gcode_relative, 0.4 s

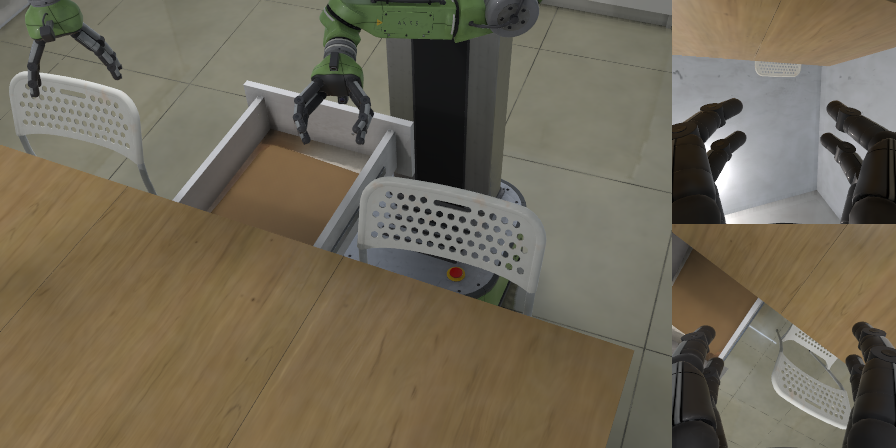R 559 -460 1038, 12 10 -99, 62 -78 0, 126, tips 18 -74 147, 18 74 147, -18 74 147, -18 -74 147. L 457 1 965, 91 31 -29, -32 95 3, 80, tips 18 49 147, 18 -48 147, -18 -48 147, -18 48 147. Camera 1365 556 1904, -57 -36 -74, -44 89 -9

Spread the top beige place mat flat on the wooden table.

T1 G91 G1 X-17.2 Y-29.1 Z-0.4 A-0.4 B0.0 C-3.7 S126.1
T2 G91 G1 X0.3 Y-51.2 Z-0.3 A23.5 B-1.7 C-17.9 S80.3
